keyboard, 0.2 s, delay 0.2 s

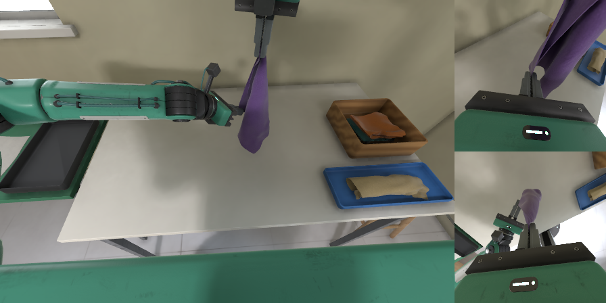R 73 197 423, 0 100 0, 96 0 -29, 2. L 35 394 454, 68 54 50, 59 0 -81, 2. Head -3 53. Camera 572, 0 80 60, 100 0 0

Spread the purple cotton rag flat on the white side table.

R> d4 f1 s1 q6 x2 L> a10 r3 s2 k1 e2 j3 x1
